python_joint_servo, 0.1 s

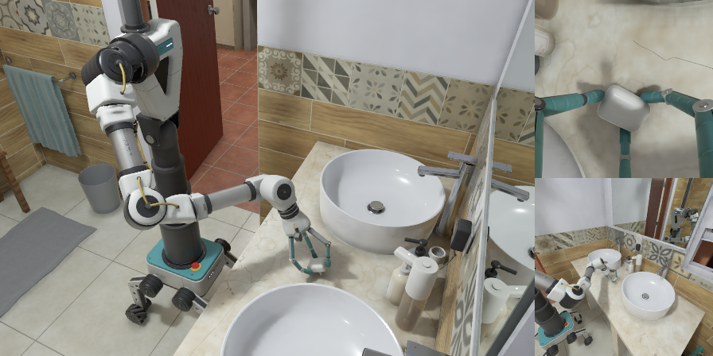R joints 37 34 -66 96 22 -70 -119, 649 -159 40, 48 -1 -87, -87 0 -48, 52, tips 0 -35 198, 26 17 199, -26 17 199. Torso joints 453. Base. Camera 853 -1000 1058, -32 72 -62, 91 41 0
arm.servo_j([0.649, 0.596, -1.148, 1.683, 0.379, -1.217, -2.083])
arm.gripper.move(0.052)
arm.move_thumb(0.000, -0.035, 0.198)
arm.move_index(0.026, 0.017, 0.199)
arm.move_middle(-0.026, 0.017, 0.199)
torso.move(0.453)
base.move(0.000, 0.000, 0.000)

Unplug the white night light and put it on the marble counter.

arm.servo_j([0.648, 0.594, -1.149, 1.676, 0.377, -1.211, -2.083])
arm.gripper.move(0.037)
arm.move_thumb(0.001, -0.026, 0.197)
arm.move_index(-0.016, 0.006, 0.184)
arm.move_middle(0.014, 0.005, 0.185)
